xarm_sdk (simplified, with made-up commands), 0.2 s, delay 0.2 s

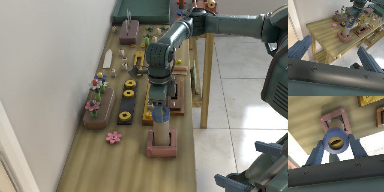R 449 -24 161, 0 -1 -100, -10 -99 1, 57. L 265 314 336, 65 -64 -41, -70 -72 1, 110. Base. Camera 377 740 839, 12 -77 -62, -99 -11 -6
right.set_servo_cartesian([448.7, -24.2, 161.5, 179.6, 0.0, -6.0])
right.set_gripper_position(441)
left.set_servo_cartesian([264.9, 313.8, 335.6, 177.9, -65.9, -42.3])
left.set_gripper_position(850)
base.move(0.0, 0.0, 0.0)

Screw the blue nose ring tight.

right.set_servo_cartesian([449.2, -24.4, 161.1, 180.0, -0.2, -57.2])
right.set_gripper_position(412)
left.set_servo_cartesian([264.9, 313.7, 335.0, 177.8, -65.9, -42.3])
base.move(-0.1, -0.1, 0.0)
